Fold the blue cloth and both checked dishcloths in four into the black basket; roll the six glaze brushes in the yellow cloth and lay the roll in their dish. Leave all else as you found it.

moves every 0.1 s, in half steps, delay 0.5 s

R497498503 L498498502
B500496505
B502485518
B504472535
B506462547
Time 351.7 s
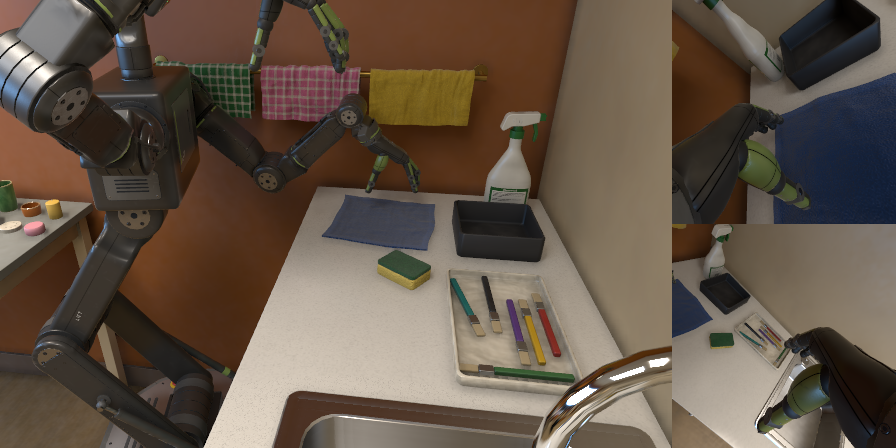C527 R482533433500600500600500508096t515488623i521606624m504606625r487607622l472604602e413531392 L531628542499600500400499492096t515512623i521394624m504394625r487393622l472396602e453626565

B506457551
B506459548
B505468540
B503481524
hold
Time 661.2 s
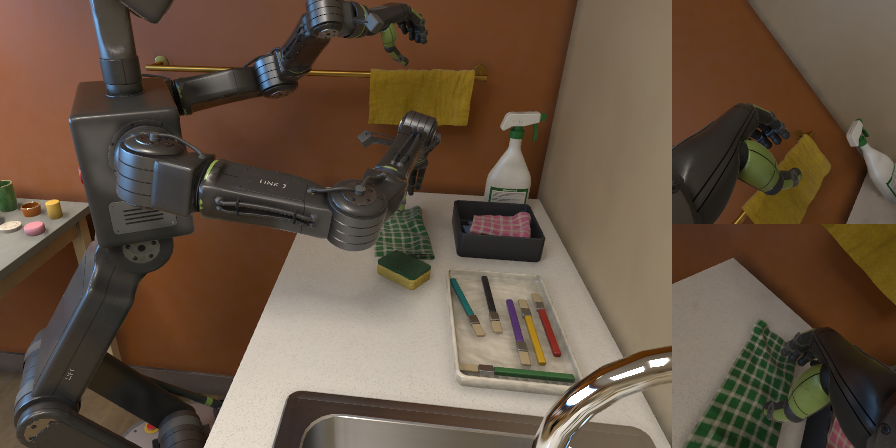C527 R533621515500600501505499600068t515505624i521589625m504588626r487589622l472591609e503587424 L536542523554574540440568457043t515482624i521424625m504424625r488424622l473421609e460560551

hold
R496516502
R497534505
R495540504
R495538501
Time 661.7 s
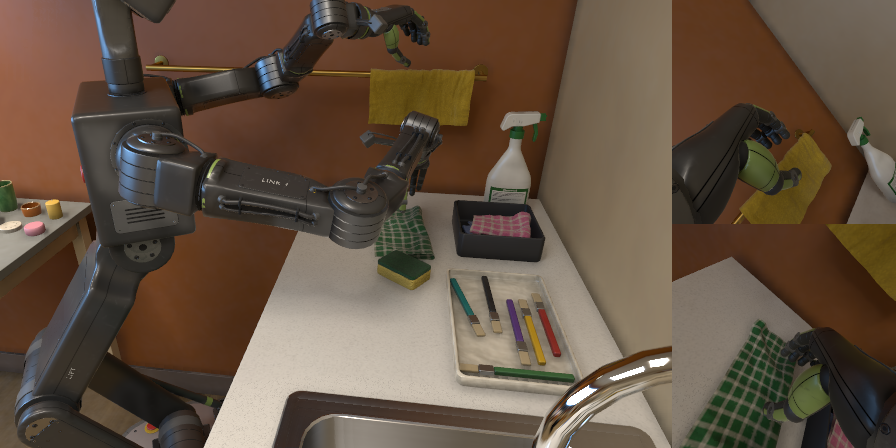C527 R534622516499600500505500600068t515505624i521589625m504588626r487589622l472591609e503587425 L537543526554574540440567456043t515482624i521424625m504424625r488424622l473421609e460560551

R496538500
R497536501
R496520502
hold
R496496502499500497500
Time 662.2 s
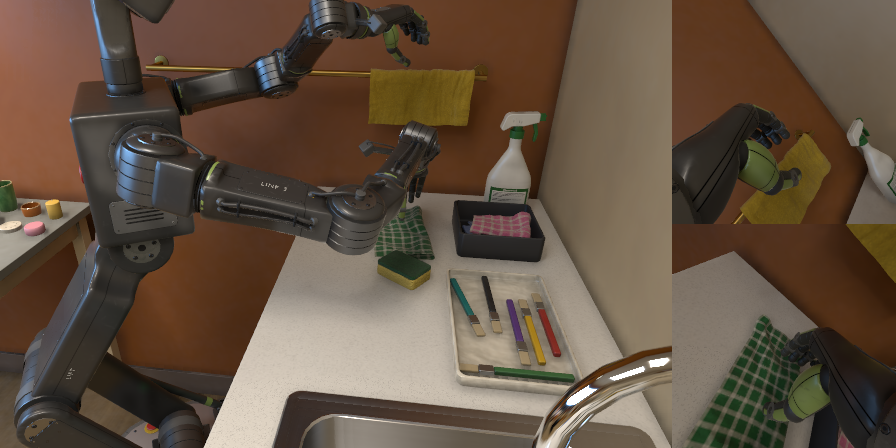C527 R534627516499600500505500600068t515505624i521589625m504588626r487589622l472591609e502591425 L537543525554574540440567456043t515482624i521424625m504424625r488424622l473421609e460560551

R497496501 L496498502
hold
hold
hold
R498498503
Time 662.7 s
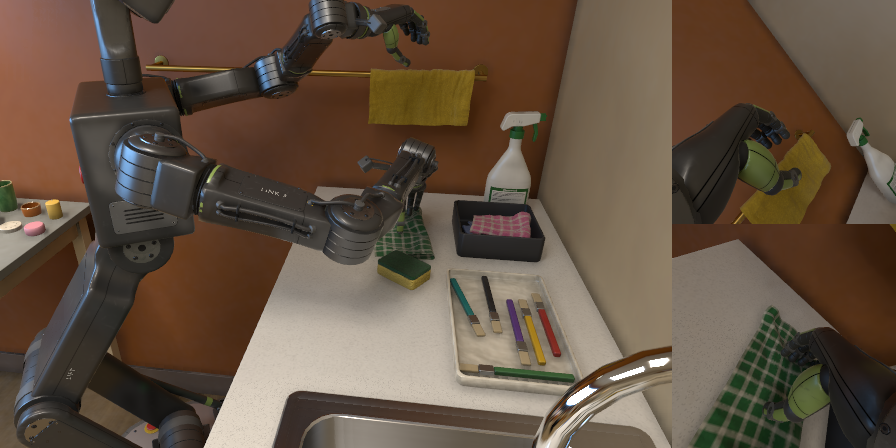C527 R534636517499600500505500600068t515505624i521589625m504588626r487589622l472591609e501594425 L537543525554574540440567456043t515482624i521424625m504424625r488424622l473421609e460560551

hold
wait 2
R496500502
R497508501
R497514501
R497516501
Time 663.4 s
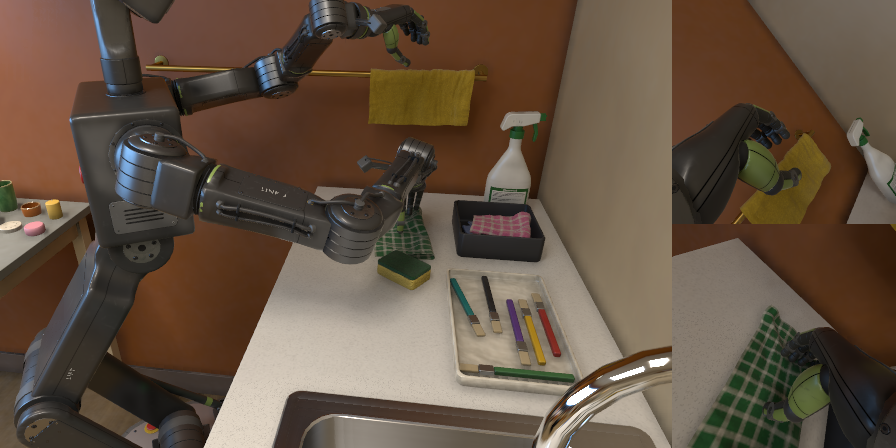C527 R534636517500600500505500600068t515505624i521589625m504588626r487589622l472591609e501594425 L537543525554574540440567456043t515482624i521424625m504424625r488424622l473421609e460560551

R496514502
R496514500
R496512500
R497508501
R497508501m500501500
hold
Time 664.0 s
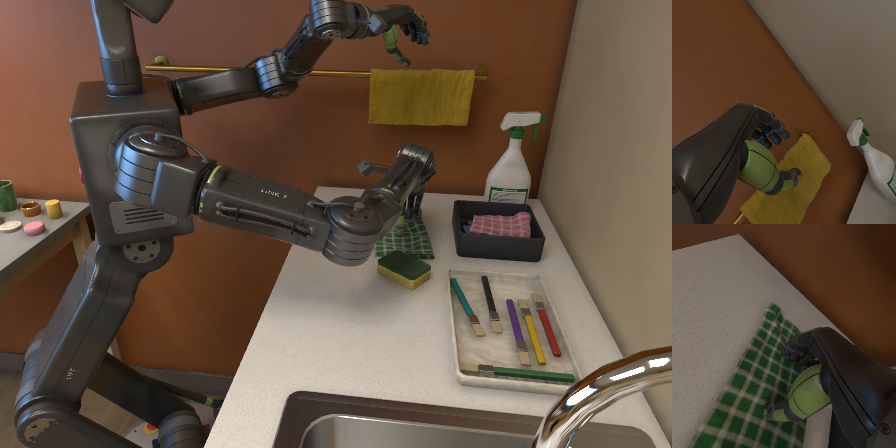C527 R534639517500600500505500600068t515505624i521589625m504588626r487589622l472591609e501596425 L537543525554574540440567456043t515482624i521424625m504424625r488424622l473421609e460560551

hold
hold
hold
R497506498499500502500m499502501
Rt501501500
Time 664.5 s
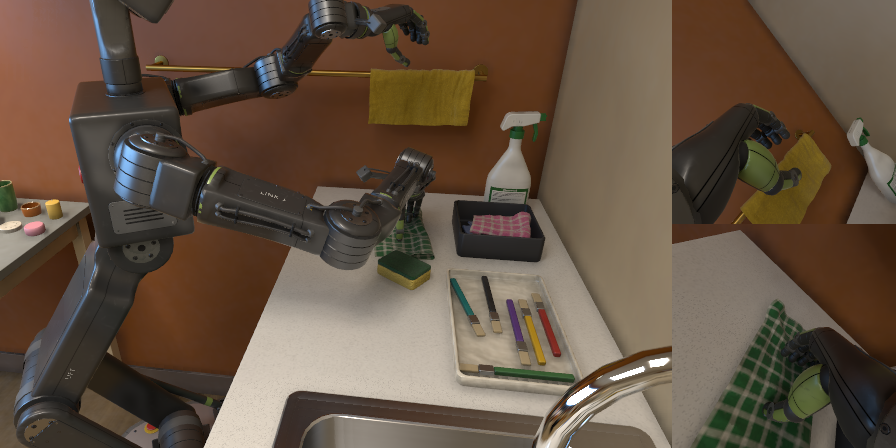C527 R534641517501600501505499600068t515505624i521589625m504588625r487589622l472591609e501597425 L537542525554574540440567456043t515482624i521424625m504424625r488424622l473421609e460560551

Rm500503501
R497506501
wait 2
Rt500502500i500499500m500501500r500494500l500495501
Rt500511500i500495500m500497500l500494501
Rt501520499i500490500m500495500
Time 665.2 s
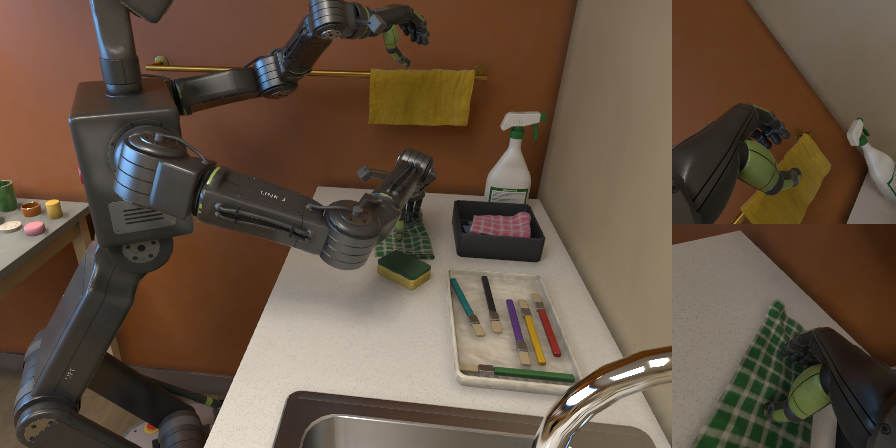C527 R534641517500600501505499600069t515504624i521589625m504588625r487589622l472591609e501597425 L537543525554574540440567456043t515482624i521424625m504424625r488424622l473421609e460560551

Rt502526498i500487500m500492500r500498500l500498499
Rt501521497i500488499m500491499r500495500l500495499
Rt500510498i500491499m500491499r500491500l500492500
Rt500501500r500491500l500492500
R498504496t500494501i500500501m500498500r500497500l500497500
Rt499487502i500506501m500504501r500504500l500504500
Rt499483502i500509501m500506501r500508500l500508500
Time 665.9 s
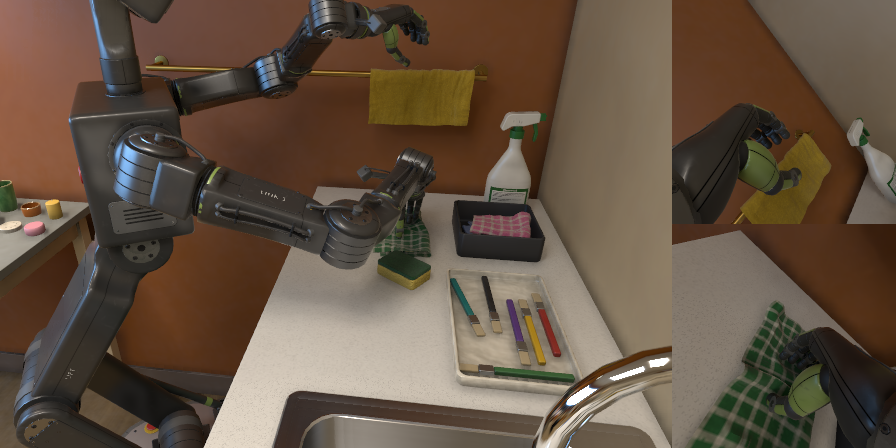C527 R534641517500600501505499600046t515521624i521580625m504583625r487583622l472584610e501597426 L537543525554574540440567456043t515482624i521424625m504424625r488424622l473421609e460560551

Rt499485501i500509500l500507500
Rt500488501i500507500m500504501
Rt500491501i500505500
Rt500493500m500503501
Rt501500500i500501500m500501500r500496500l500495500
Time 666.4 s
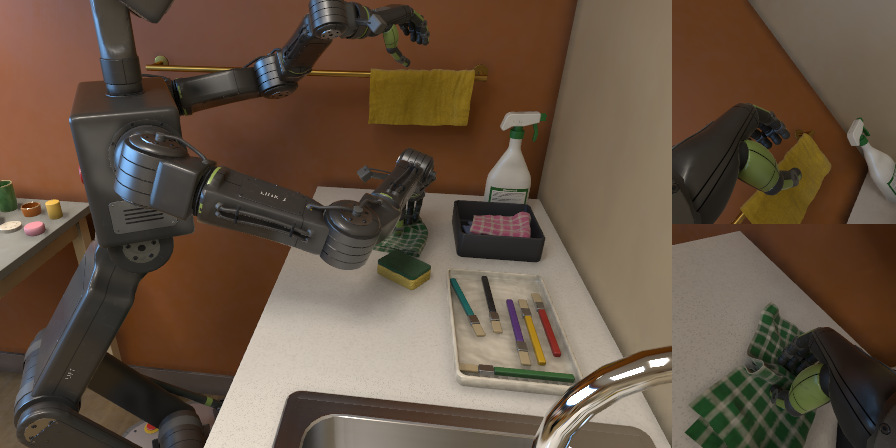C527 R534641517500600501505499600032t516527623i521573625m504575624r487575622l473576609e501597426 L537543525554574540440567456043t515482624i521424625m504424625r488424622l473421609e460560551

R497506498t501512499i500494500m500498500r500495500l500494500
Rt501522497i500490499m500495499
Rt502527496i500487499m500493499
Rt501521496i500488498m500493499r500496500l500497500
Rt501510498i500491499m500494500r500494500l500494500
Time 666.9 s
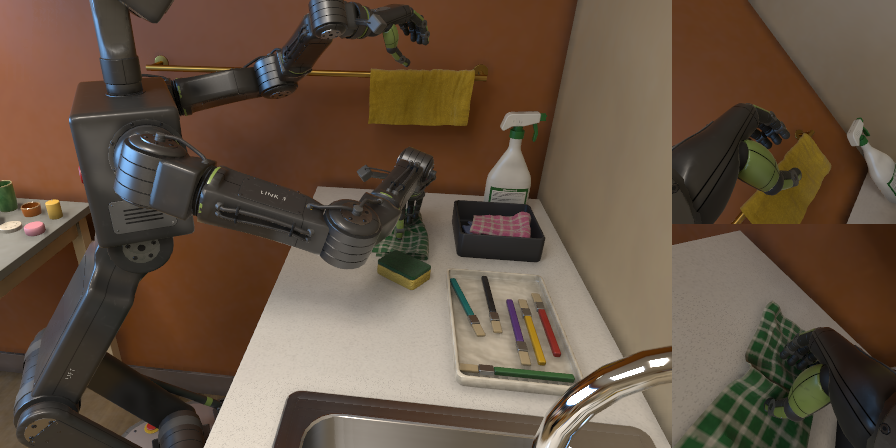C527 R534641517500600501505499600058t515509625i521584625m504581625r487582622l473584609e501597426 L537543525554574540440567456043t515482624i521424625m504424625r488424622l473421609e460560551

R497506498t500501500i500495499m500496500r500494500l500494500
Rt499494502i500500501m500499501r500498500l500498500
Rt499487503i500505501m500502501r500502500l500502500
Rt499484503i500507501m500504501r500504500l500504500
Rt499486502i500507501m500504501l500504500
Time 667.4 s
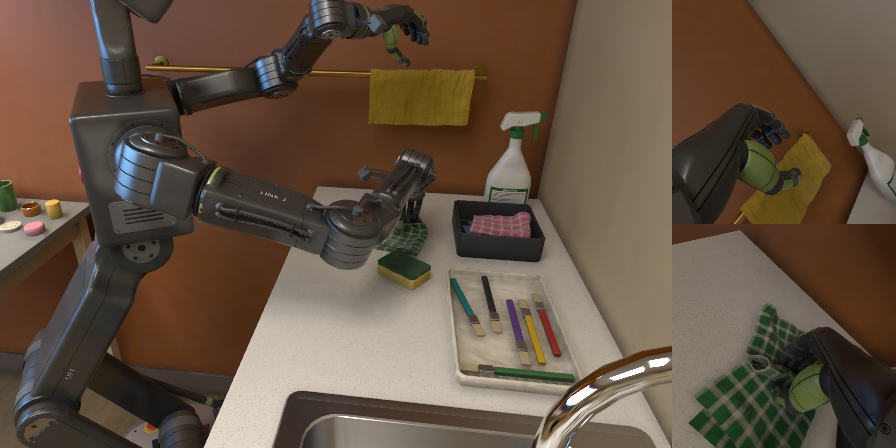C527 R534641517500600501505499600023t516535621i521572624m504575624r487576622l473578609e501597426 L537543525554574540440567456043t515482624i521424625m504424625r488424622l473421609e460560551

Rt499487502i500506501m500504501r500502500
Rt500496501i500502501m500502501r500495500l500495500
Rt500507500i500497500m500499500
Rt501516497i500492499m500496499
Rt502523494i500488498m500494499
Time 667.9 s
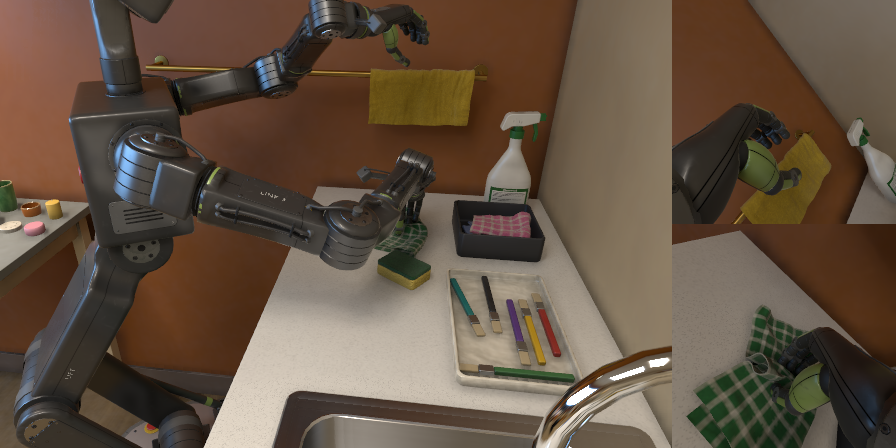C527 R534641517500600501505499600028t516528623i521571624m504572624r487573622l473575609e501597426 L537542525554574540440567456043t515482624i521424625m504424625r488424622l473421609e460560551

R498506499t502519495i500490498m500494499r500499500l500498500
Ri500492499m500495500r500497500l500497500
Ri500494499m500496500r500496500l500496500
R498506496t500503500r500496500l500496500
Rt500505499i500494499m500497500r500497500l500497500
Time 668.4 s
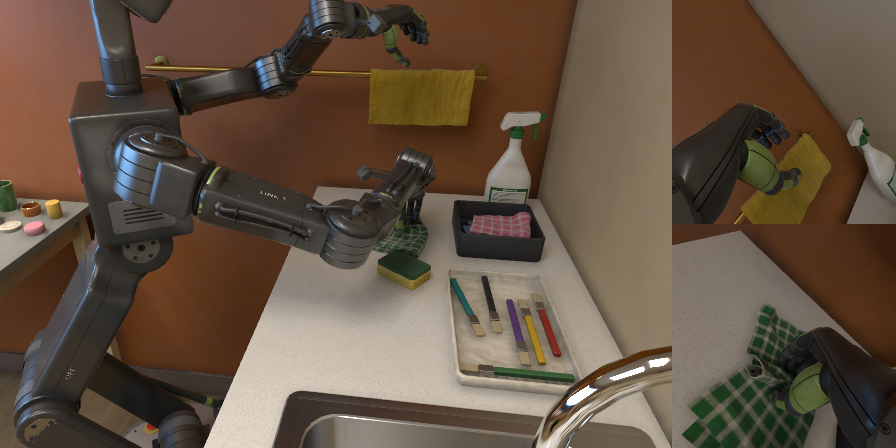C527 R534641517500600501505499600030t515527623i521572625m504573625r487570622l473572609e501597426 L537542525554574540440567456043t515482624i521424625m504424625r488424622l473421609e460560551

R497506498t501507498i499493499m500497500r500497500l500497500
Rt501508497i499492498m500496499
Rt501509497i499491498m500496500r500497500l500498500
Rt501508497i500493498m500497500l500498500
R498506496m500497500r500498500l500498500
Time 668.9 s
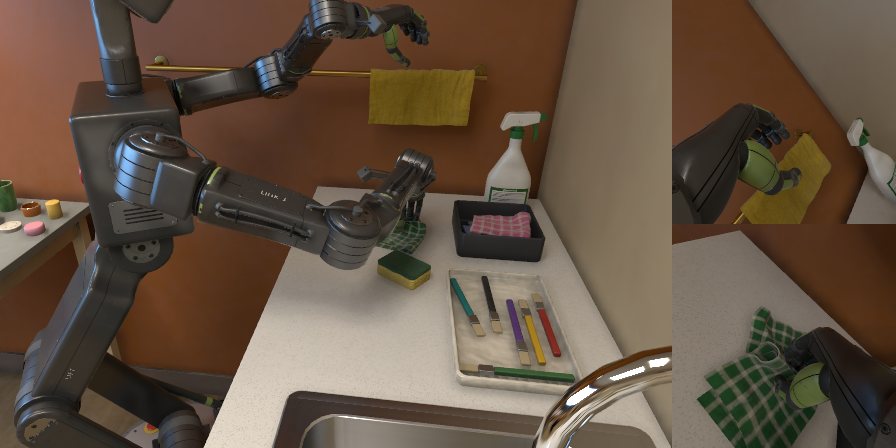C527 R534641517500600501505499600009t516541620i521565624m504566624r488566622l473568609e501597426 L537543525554574540440567456043t515482624i521424625m504424625r488424622l473421609e460560551

R498508496t501509497i500493498r500498500l500498500
Ri500492498m500497500
Rl500498500
Rt501509496i500491498m500496499r500499500
R497508498t501510496r500498500
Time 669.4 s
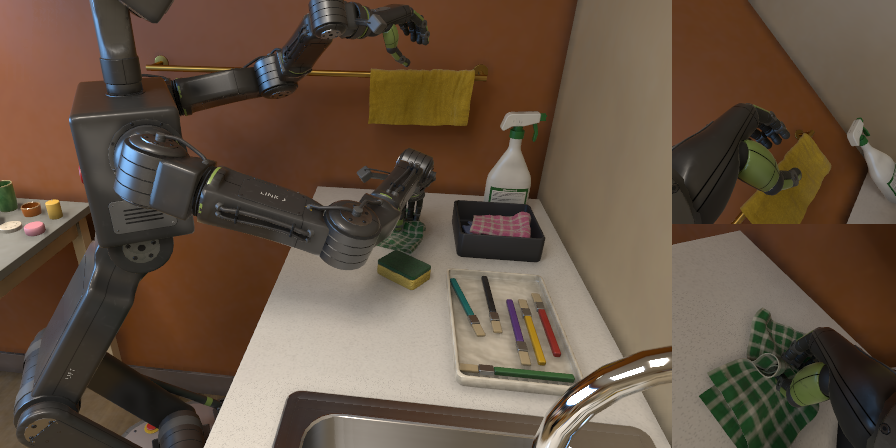C527 R534641517500600501505499600001t516545620i521561624m504562624r488561622l473563609e501597426 L537543525554574540440567456043t515482624i521424625m504424625r488424622l473421609e460560551

Rl500499500
Ri499491497
R497506498m500496499
Rt501511495l500499500
hold
Ri500490497
hold
Rr500499500
R497498501500500500500
R498498499498500499500
R498498496t502512495m500496499
R497494498497500501500
R496490500l499499500
R497486501r500499500
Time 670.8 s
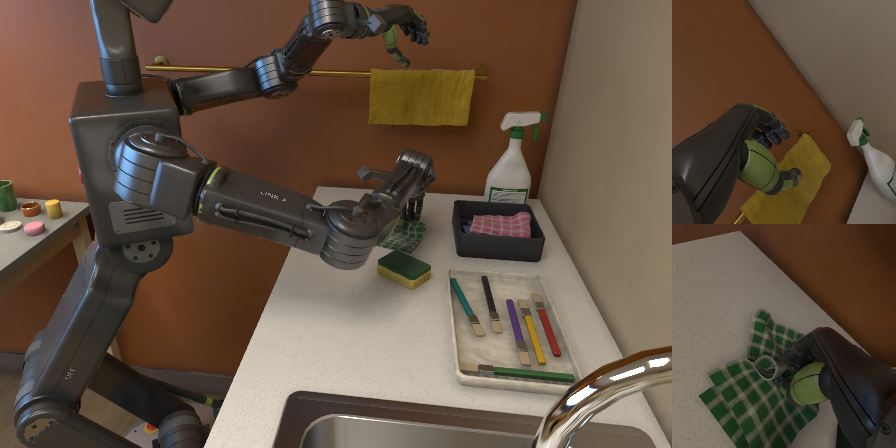C527 R534641517500600501505499600001t516545621i521560625m504560624r487558622l473560609e501597426 L537543525554574540440567456043t515482624i521424625m504424625r488424622l473421609e460560551

R497486501i500489497m500495498
R497486501
R497488501498500499500r500499499
R497492501t501513494r500498499l500499500
hold
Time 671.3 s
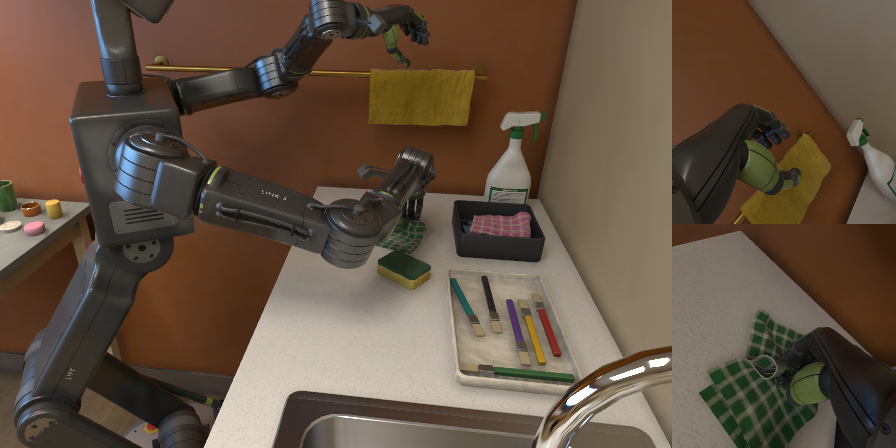C527 R534640517500600500505500600001t516545621i521560625m504560625r487558622l472559609e501597426 L537543525554574540440567456043t515482624i521424625m504424625r488424622l473421609e460560551

Rr500499500
hold
R497494501
R497480501
R496468502500502500500
R498464503
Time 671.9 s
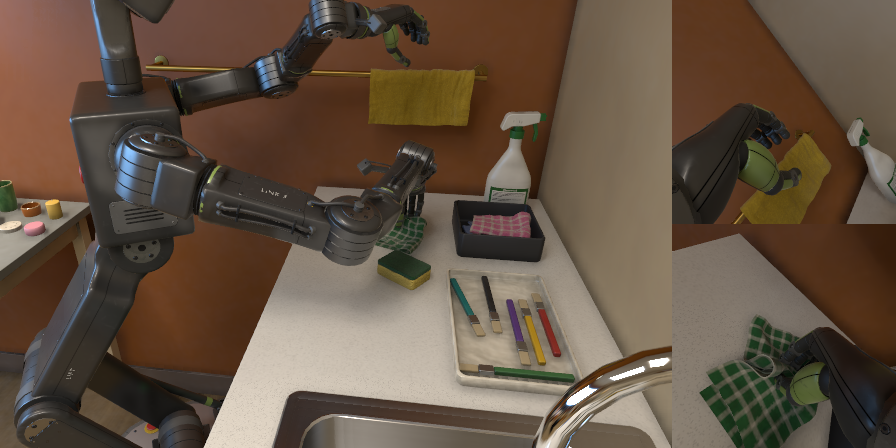C527 R534638517500600499505501600001t516544621i522560625m503560624r487556622l472558609e501595426 L537543525554574540440567456043t515482624i521424625m504424625r488424622l473421609e460560551

R499466502500504500500
R497466501
R497464501502502501500
R497466501502502501500
R497468501500504500500
R497468501501508498500
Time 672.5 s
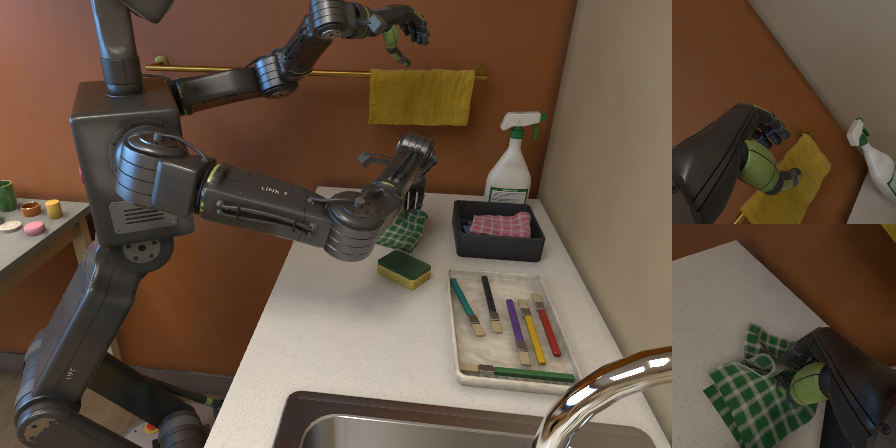C527 R534633517500600499506501600001t516544621i522560625m503560624r487556622l472558609e502593426 L537543525554574540440567456043t515482624i521424625m504424625r488424622l473421609e460560551

R499468502501510498500
R500468500500514500500
R500468500500518500500
R501470498498520499500
R501472498498522499500e504476498
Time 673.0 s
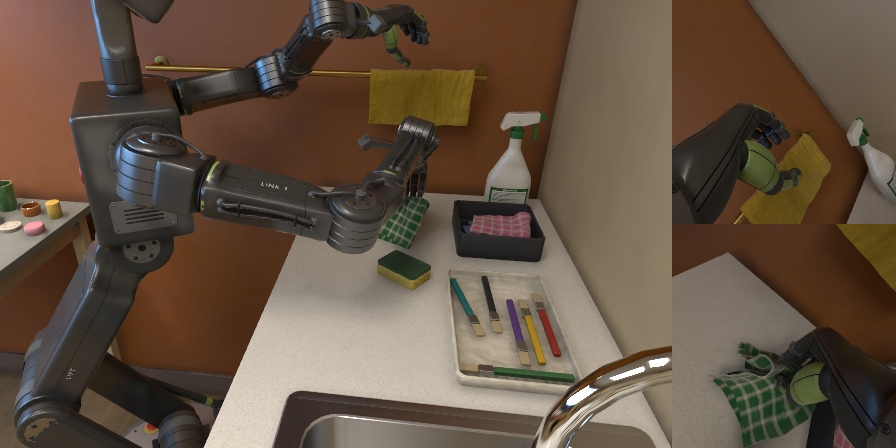C527 R534625517499600500509500600001t516544621i522560625m503560624r487556622l472558609e503589426 L537543525554574540440567456043t515482624i521424625m504424625r488424622l473421609e460560551

R504470498500520500500
R504470498500520500500
R504472498500520500500
R504474498500518500500
R501484498500510500500
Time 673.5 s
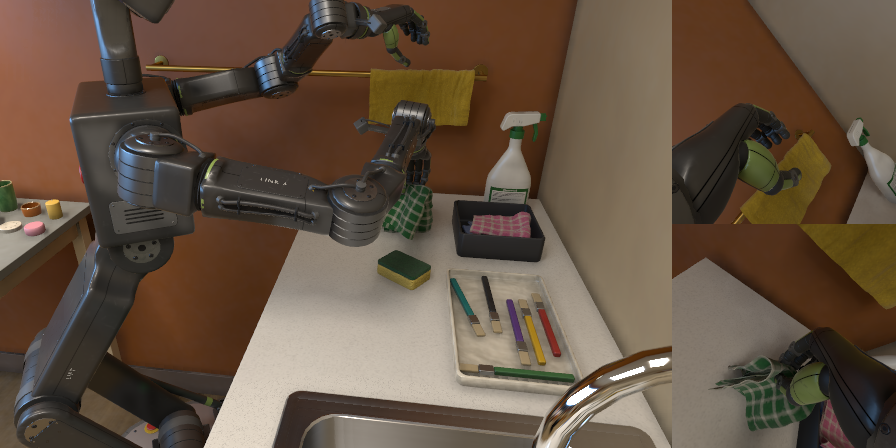C527 R535616517500600500524500597001t516544621i522560625m503560624r487556622l472558609e503585425 L537543525554574540440567456043t515482624i521424625m504424625r488424622l473421609e460560551

R497494501
hold
hold
hold
hold
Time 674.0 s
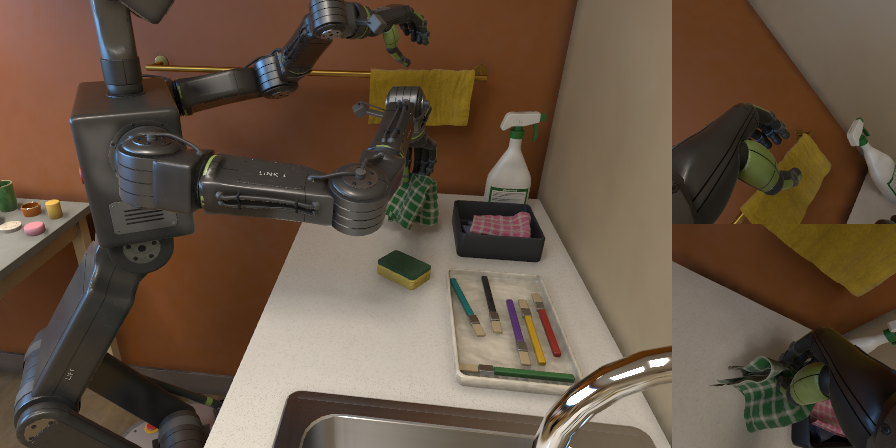C527 R536609516500600500542500591001t516544621i522560625m503560624r487556622l472558609e504580424 L537543525554574540440567456043t515482624i521424625m504424625r488424622l473421609e460560551

hold
hold
hold
hold
hold
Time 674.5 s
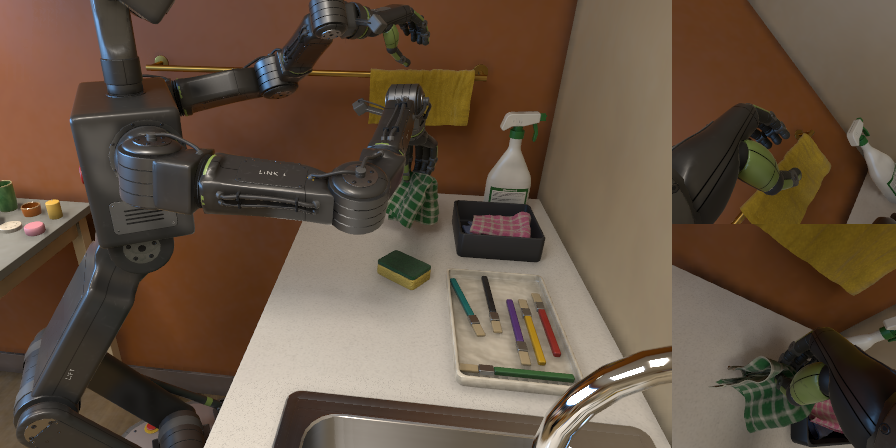C527 R537608516500600500543500590001t516544621i522560625m503560624r487556622l472558609e504580424 L537543525554574540440567456043t515482624i521424625m504424625r488424622l473421609e460560551

hold
hold
hold
hold
hold
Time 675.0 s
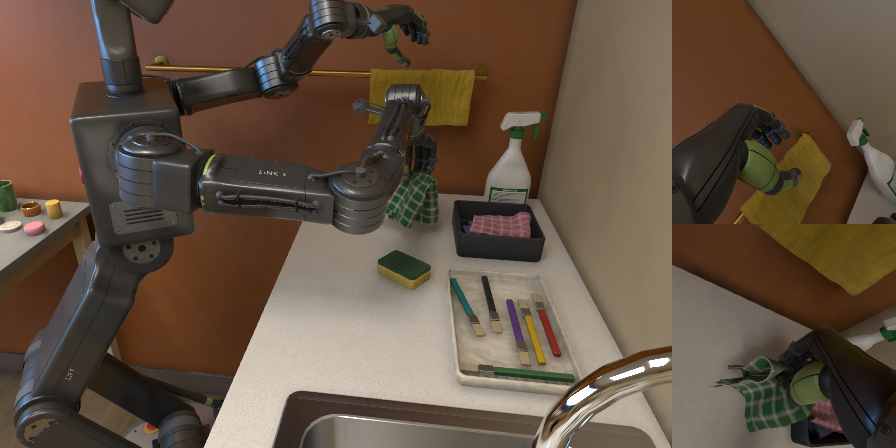C527 R537608516500600500543500590001t516544621i522560625m503560624r487556622l472558609e504580424 L537543525554574540440567456043t515482624i521424625m504424625r488424622l473421609e460560551

R501494498500512500500
R504492498500524500500
R506490497500526500500
R506492497498526499500
R506492497498526499500
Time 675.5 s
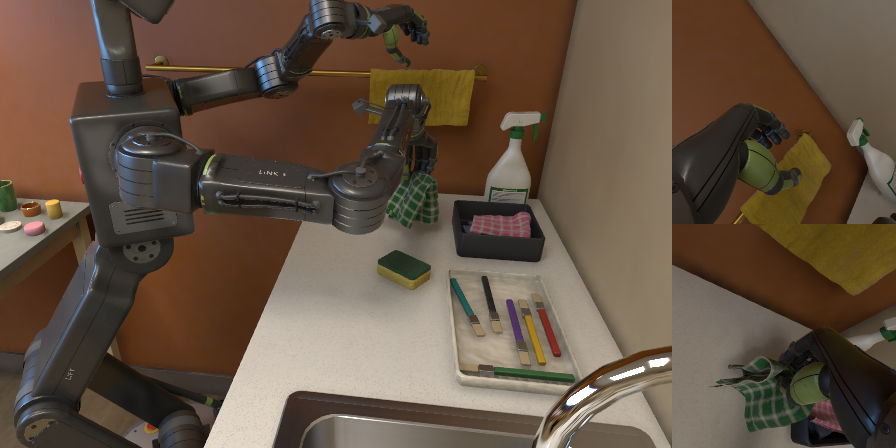C527 R537608516500600500543500590001t516544621i522560625m503560624r487556622l472558609e504580424 L537543525554574540440567456043t515482624i521424625m504424625r488424622l473421609e460560551

R508492498500526500500
R508494498500526500500
R508494498498526499500
R509494496498528499500
R511494497500528500500
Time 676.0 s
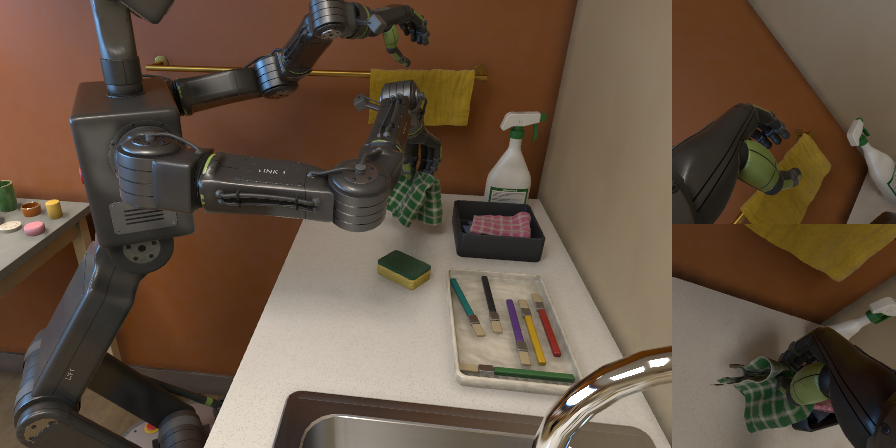C527 R538607515500600500559500581001t515544621i522560625m503560624r487556622l472558609e504579424 L537543525554574540440567456043t515482624i521424625m504424625r488424622l473421609e460560551

R511496497500526500500
R511496497498526499500
R511496497499526497500
R511498497499526497500e500488512
R512500495501526498500e501490514
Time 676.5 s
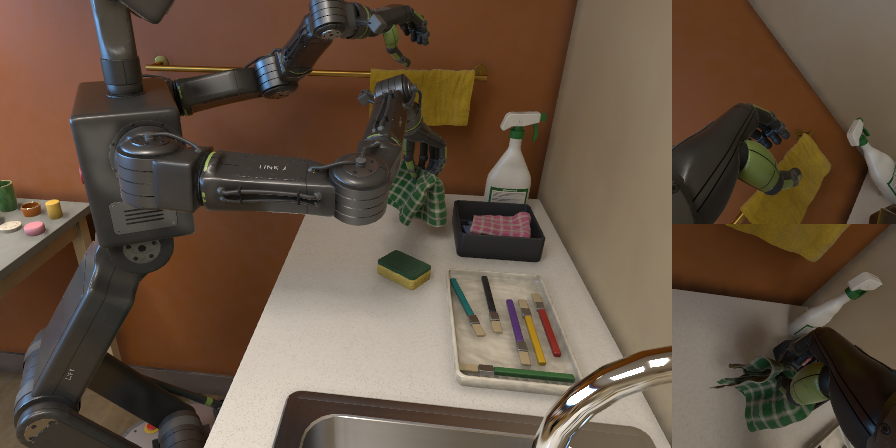C527 R542606514500600500577500563001t515544621i522560625m503560624r487556622l472558609e504577426 L537543525554574540440567456043t515482624i521424625m504424625r488424622l473421609e460560551

R512498495501526498500
R514498496499526497500
R514498496499526497500
R514500496501526498500
R516500496501526498500
